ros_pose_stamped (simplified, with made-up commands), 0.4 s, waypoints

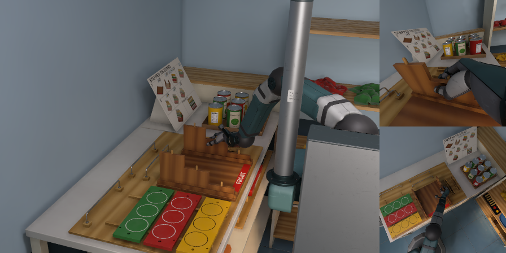R 556 557 86, 3 81 -59, 100 -1 4, 6, tips 18 36 124, 24 56 126, 4 57 125. Base. Camera -1170 59 969, 86 30 -41, 33 -94 1
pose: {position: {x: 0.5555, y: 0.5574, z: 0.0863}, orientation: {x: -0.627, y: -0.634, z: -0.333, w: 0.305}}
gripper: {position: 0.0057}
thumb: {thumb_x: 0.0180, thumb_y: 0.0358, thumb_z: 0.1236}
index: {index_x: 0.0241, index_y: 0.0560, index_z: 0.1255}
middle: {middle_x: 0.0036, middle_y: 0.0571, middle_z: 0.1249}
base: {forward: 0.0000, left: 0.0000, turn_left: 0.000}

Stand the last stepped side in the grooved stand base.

pose: {position: {x: 0.5552, y: 0.5564, z: 0.0760}, orientation: {x: -0.629, y: -0.634, z: -0.330, w: 0.306}}
gripper: {position: 0.0000}
thumb: {thumb_x: 0.0185, thumb_y: 0.0646, thumb_z: 0.1101}
index: {index_x: 0.0198, index_y: 0.0368, index_z: 0.1163}
middle: {middle_x: 0.0045, middle_y: 0.0455, middle_z: 0.1196}
base: {forward: 0.0000, left: 0.0000, turn_left: 0.001}
